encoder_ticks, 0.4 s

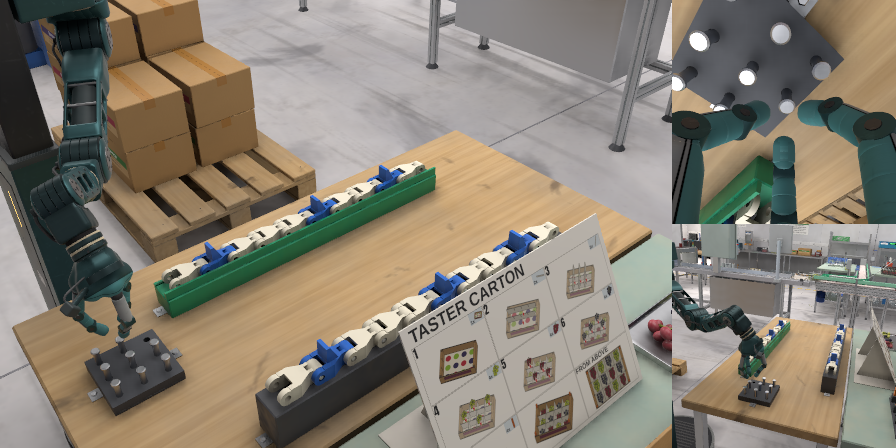R joints 117 62 53 23 -82 147, -169 -576 91, 0 0 -100, -15 99 0, 26, tips 0 -21 152, 18 11 152, -18 11 153. Torso joints 588. Base. Camera -378 -1499 921, 48 64 -59, 78 -62 -4
3382,2751,2654,2306,1118,3725,26,0,-21,152,18,11,152,-18,11,153,588,0,0,2048

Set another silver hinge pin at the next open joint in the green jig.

3383,2728,2660,2307,1133,3717,26,0,-21,153,19,10,152,-19,10,152,588,0,0,2048
